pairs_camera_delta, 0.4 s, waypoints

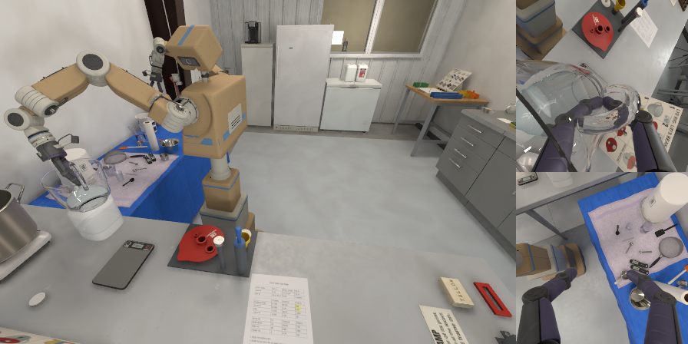R -656 -472 1362, -21 95 25, -83 -30 47, 75, tips 0 -46 146, 0 45 147. L -621 33 741, 46 84 29, 44 7 -90, 0, tips 0 7 146, 0 -8 146. Base. Camera 807, -1 -83 -56

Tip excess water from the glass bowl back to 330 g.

R: position x=+0 y=+0 z=+0 grip=-1 thumb thumb_x=+0 thumb_y=+0 thumb_z=+0 index index_x=+0 index_y=+0 index_z=+0 | L: position x=-1 y=-4 z=-2 rotation rx=+1.0 ry=-0.3 rz=+0.4 grip=+1 thumb thumb_x=+0 thumb_y=-22 thumb_z=-13 index index_x=+0 index_y=+31 index_z=-21
